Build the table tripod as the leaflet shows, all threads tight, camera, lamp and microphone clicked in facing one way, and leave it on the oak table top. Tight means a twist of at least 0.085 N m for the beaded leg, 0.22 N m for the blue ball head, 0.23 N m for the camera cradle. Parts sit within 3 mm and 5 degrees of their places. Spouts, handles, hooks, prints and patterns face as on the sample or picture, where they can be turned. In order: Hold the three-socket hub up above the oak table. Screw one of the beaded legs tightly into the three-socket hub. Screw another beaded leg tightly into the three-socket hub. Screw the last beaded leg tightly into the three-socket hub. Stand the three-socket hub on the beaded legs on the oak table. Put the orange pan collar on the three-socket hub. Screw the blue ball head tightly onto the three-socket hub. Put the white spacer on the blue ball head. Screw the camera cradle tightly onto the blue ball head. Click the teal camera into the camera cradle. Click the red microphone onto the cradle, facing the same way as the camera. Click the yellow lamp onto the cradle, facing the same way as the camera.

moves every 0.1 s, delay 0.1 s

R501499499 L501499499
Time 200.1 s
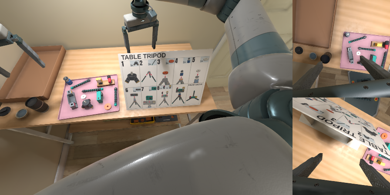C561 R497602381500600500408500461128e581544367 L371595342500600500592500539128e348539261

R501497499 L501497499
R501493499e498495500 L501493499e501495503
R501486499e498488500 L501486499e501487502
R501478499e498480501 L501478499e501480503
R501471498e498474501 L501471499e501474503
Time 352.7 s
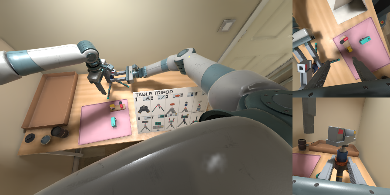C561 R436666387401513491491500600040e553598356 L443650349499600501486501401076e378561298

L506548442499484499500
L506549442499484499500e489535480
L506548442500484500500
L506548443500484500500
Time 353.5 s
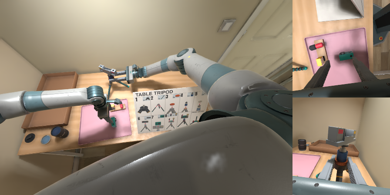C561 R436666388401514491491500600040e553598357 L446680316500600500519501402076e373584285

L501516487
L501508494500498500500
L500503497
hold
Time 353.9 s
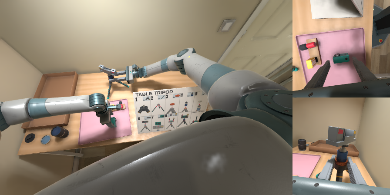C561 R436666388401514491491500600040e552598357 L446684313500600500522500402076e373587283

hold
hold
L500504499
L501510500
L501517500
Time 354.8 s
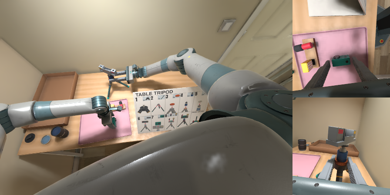C561 R436666388401514491491500600040e553598357 L446691313500600500522500402076e375591282

hold
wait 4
L501499500
hold
hold
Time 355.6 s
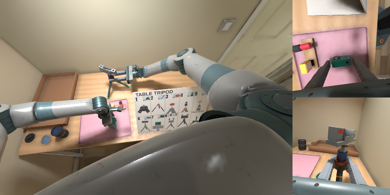C561 R436666388401514491491500600040e552598357 L447692314500600500522500402076e375592283

hold
L500499500500500500473
hold
hold
hold
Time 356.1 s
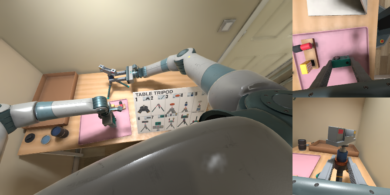C561 R436666388401514491491500600040e552598357 L447692314500600500522500402059e375591283

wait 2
L500494499
L500487501500499500500
L499474508500496500500e496483507
L498462516500493500500
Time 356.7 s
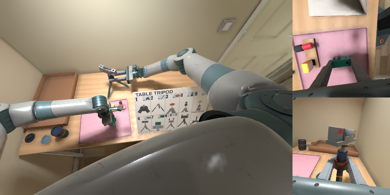C561 R436666388401514491491500600040e553598357 L447689315500600500523500403059e374590283

L497452526500489500500
L496447535500486500500
L496444541500483500500
L495443545500481500500
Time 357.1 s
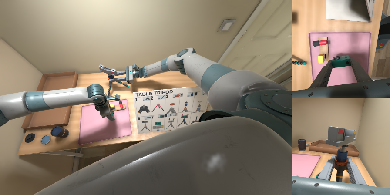C561 R436666388401514491491500600040e553598357 L446673324500600500536500407059e373581287

L495443546500481500500
L495443547500481500500e506466519
L495443546500481500500e508467519
L495443546500480500500e511467520
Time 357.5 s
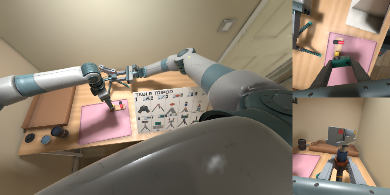C561 R436666388401513491491500600040e553598356 L444656339500600500555500416059e375570293

L495443547500480500500e512468519
L495444547500480500500
L495448549500481500500
L494454551501481500500
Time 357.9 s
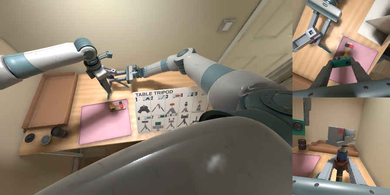C561 R436666387401513491491500600040e553598356 L442638355500600499572499430059e379560299

L494466556501481500500
L493477561501481500500
L493488563501481501500
L493496560501483501500e544497527
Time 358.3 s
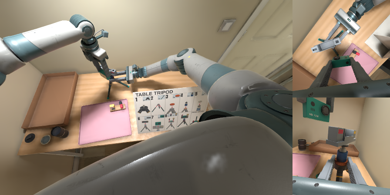C561 R436666387401514491491500600040e553598356 L441630373501600499584499446059e388556306

L494502549501486501500e541499524
L495506536501490501500
L497507521
L498506509
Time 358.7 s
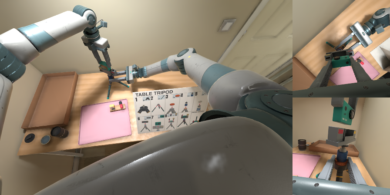C561 R436666387401513491491500600040e553598356 L439631387500600499591499458059e399556312

L499504502
hold
hold
hold
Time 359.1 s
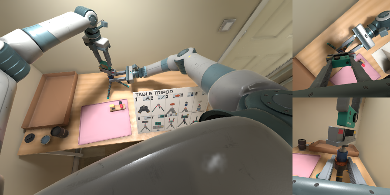C561 R436666387401513491491500600040e553597356 L439632388500600500591500458059e400556312

hold
hold
hold
L499499497
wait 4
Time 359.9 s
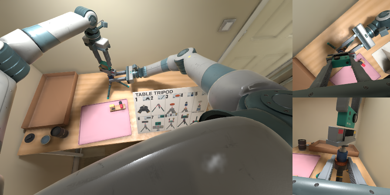C561 R436666387401513491491500600040e553597356 L439632388500600500591500458059e400556312

hold
L500500499501499500500
L500502499
L500505499
L500507499500499500500
L500509499
L500510499
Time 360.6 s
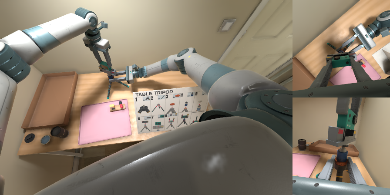C561 R436666387401513491491500600040e553597356 L439634388500600500591500459059e400558312

L500512498
L499512498
L499512498
L499509498
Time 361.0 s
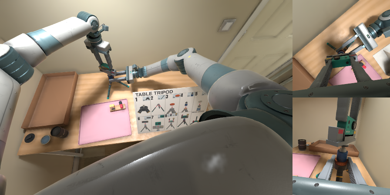C561 R436666387401513491491500600040e553597356 L439638388500600500592500460059e400560312

L500506498
L500503498
hold
hold
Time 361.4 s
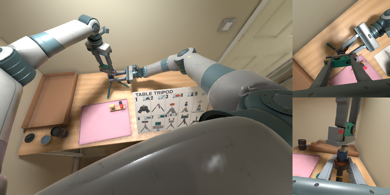C561 R436666387401513491491500600040e553598356 L439640388500600500592500460059e401561312

L499503499
L499506499
L499510498
L499514498
L499517498
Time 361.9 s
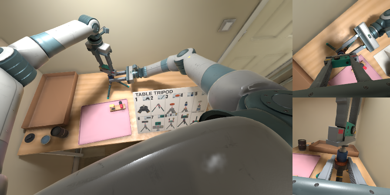C561 R436666388401513491491500600040e552598356 L439640388500600500592500460059e401561313

L499520498
L499521498
L499520498
L499515498
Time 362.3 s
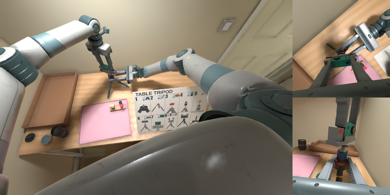C560 R436666389401513491491500600040e551598357 L439640389500600500592500460059e402562314

L498510498
L499505498
L499500498
L499498498
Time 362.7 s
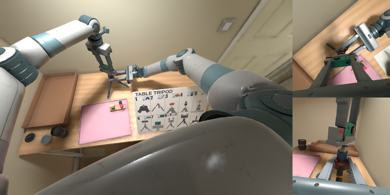C560 R436666388401513491491500600040e552598357 L439640389500600500592500460059e401562313

hold
L499498498
hold
hold
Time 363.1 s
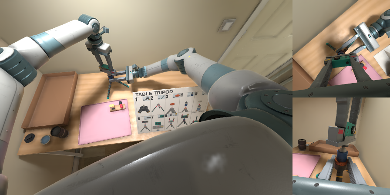C561 R436666387401513491491500600040e553597356 L439639388500600500592500460059e401561312

L500497498
L500496498
L500498498
L500502498
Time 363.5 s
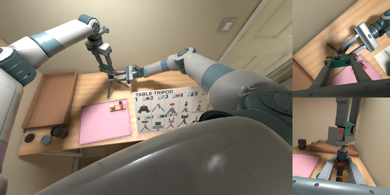C561 R436666387401514491491500600040e553597356 L439639388500600500592500460059e401561312

L500507498e505504501
L500510498e506505502
L499514498e505506500
L499518498
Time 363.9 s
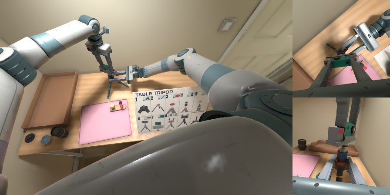C561 R436666388401513491491500600040e552598356 L439640388500600500592500460059e401561312

L499522498
L499525498
hold
hold
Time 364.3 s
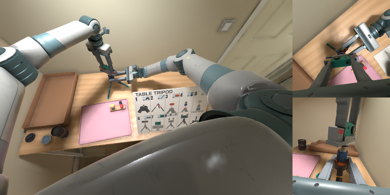C560 R436667389401513491491500600040e551599357 L439640389500600500592500460059e402562314

L498519498
L498513498
L498507498
L498501498
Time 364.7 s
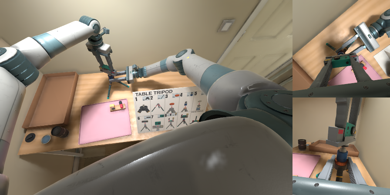C560 R436666389401513491491500600040e551598357 L439641389500600500592500460059e401562314

L499499498
L499497498
hold
hold
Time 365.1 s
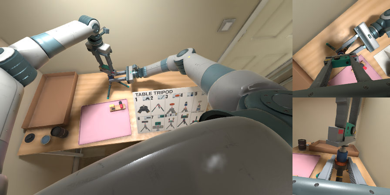C561 R436666387401513491491500600040e552598356 L439640388500600500592500460059e401562312

hold
L499498498500500500513
hold
hold
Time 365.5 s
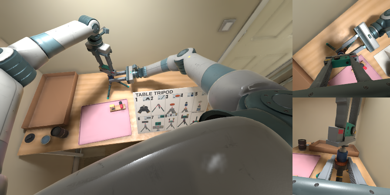C561 R436666387401513491491500600040e553598356 L439640388500600500592500460072e401561312

L500499498
hold
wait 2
L500492498
L500485498
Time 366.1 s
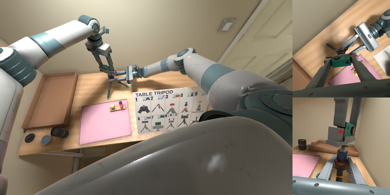C561 R436666387401513491491500600040e553598356 L439640388500600500592500460072e401561312

L501472494500502500500
L504464487500504500500
L509465474500508500500e483481494
L515476461500513500500e477487489
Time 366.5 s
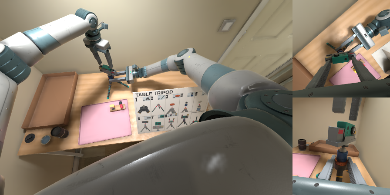C561 R436666387401513491491500600040e553598356 L440630385500600500590500457072e397556311

L519497452500518500500e477497488
L520517449500521500500
L519539452500522500500
L518553455499523500500
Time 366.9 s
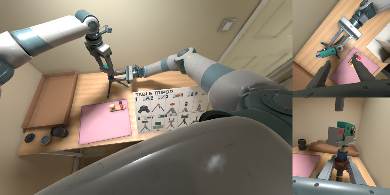C561 R436666387401514491491500600040e553597357 L446632371500600501579501439072e390556307

L517562459499524499500
L516565461499524499500
L515567462500524499500e501538491
L515567463500524500500
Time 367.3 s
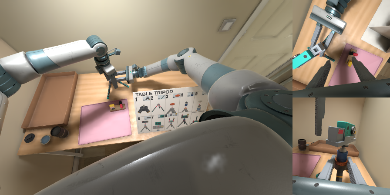C561 R436666387401513491491500600040e553597356 L451653359500600500561500421072e388569303

L515566464500523500500
L515564465500522500500
L513557469500519500500
L510548475500516500500
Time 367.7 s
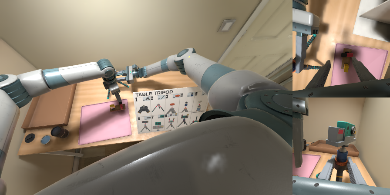C561 R436666387401513491491500600040e553598356 L456674348500600500540500408072e390580301

L506534483
L503521491
L501510495500502500500
hold
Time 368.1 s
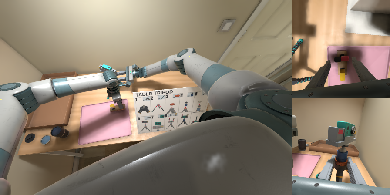C561 R436666387401513491491500600040e552598356 L457683344500600500532500405072e391586299

hold
hold
hold
L500505499
L500510500
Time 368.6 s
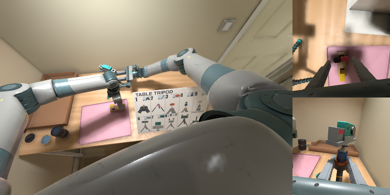C561 R436666387401513491491500600040e552598356 L457683344500600500532500405072e391586299

L500518500500501499500
L500521500
L500519499e506509499
L500513499501500500500
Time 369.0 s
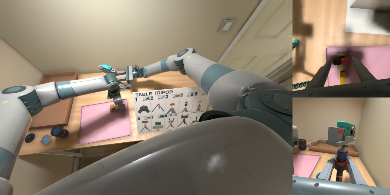C561 R436666387401513491491500600040e552598356 L457689344500600499531499405072e393590299

L500507499
hold
hold
hold
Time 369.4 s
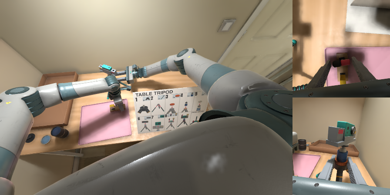C561 R436666387401513491491500600040e552598356 L457691345500600500531500405072e394590299

hold
hold
hold
hold
hold
L500499499500500500473
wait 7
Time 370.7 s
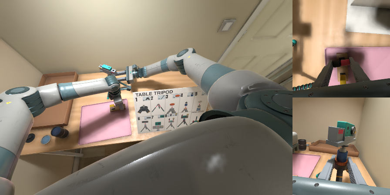C561 R436666387401513491491500600040e552598356 L457691345500600500531500405054e394590299

L500499499
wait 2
L500493500
L500486501500501500500
L499472504500504500500
L498460508500507500500
L497448515500511500500
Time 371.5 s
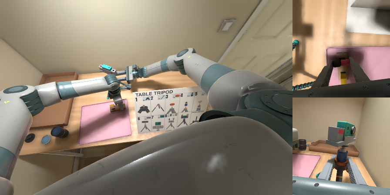C561 R436666387401513491491500600040e552598356 L457687346500600500529500404054e392586300

L496440521500515500500
L495435525500518500500e497456515
L494434527500520500500
L494433529500520500500
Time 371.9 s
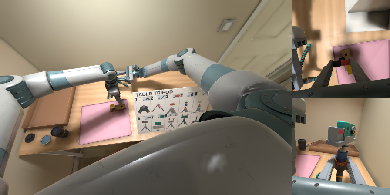C561 R436666387401513491491500600040e552598356 L456669352500600500514500401054e391573304

L494433529500520500500
L494433529500520500500
L494434529500520500500
L494440532500520500500e511464512
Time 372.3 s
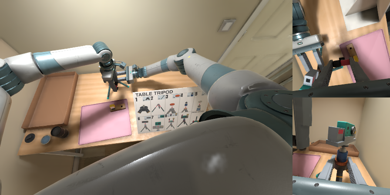C561 R436666387401513491491500600040e552598356 L454648362500600500491500400054e391561307

L493448536500520500500e516469513
L492462541500519500500e523479515
L492476543500517500500e527489515
L492490538501514501500
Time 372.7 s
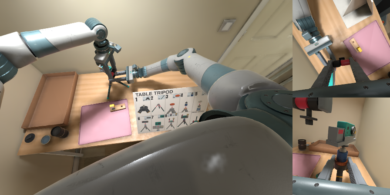C561 R436666387401513491491500600040e552598356 L452632374501600499470499404054e397552311

L494500529501510501500
L496504518
L498505508501503500500
hold
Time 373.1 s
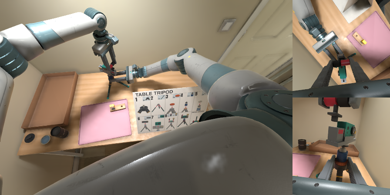C561 R436666387401513491491500600040e553597356 L450632383500600499460499408054e402553314

hold
hold
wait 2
L499500498
L500501498
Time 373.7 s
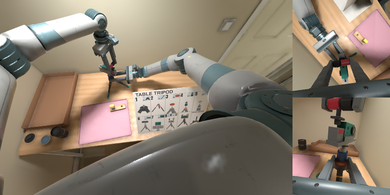C561 R436666387401513491491500600040e553597356 L450632384500600500460500409054e402553314

L500503498
L500504499
L500506499
L499507499
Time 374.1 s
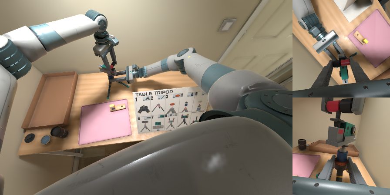C561 R436666387401513491491500600040e553597356 L450634384500600500460500409054e403554314

L499507498
L499506498
hold
hold
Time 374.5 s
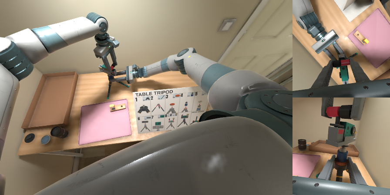C561 R436666387401513491491500600040e553597356 L450636384500600500460500409054e403555314

hold
L499503498
L499506498
L499510498
L499514498
L499517499
L499519499
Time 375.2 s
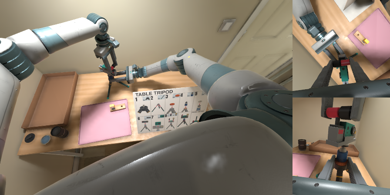C560 R436666388401513491491500600040e552598357 L450636384500600500460500409054e403556314

L499520499
L499519499
L499515499
L499509498
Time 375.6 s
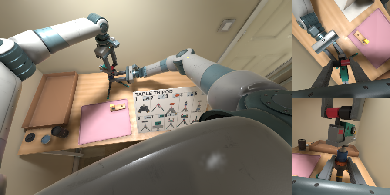C560 R436666389401513491491500600040e551598357 L450637385500600500460500408054e403556315

L499504498
L499499498
L499498498
L499497498
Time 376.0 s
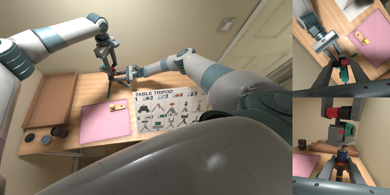C561 R436666388401513491491500600040e552598357 L450636384500600500460500408054e403556314

hold
hold
hold
hold
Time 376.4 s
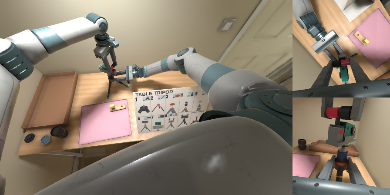C561 R436666387401514491491500600040e553597356 L450636384501600500460500408054e402556313

L500497498500500500513
hold
hold
hold
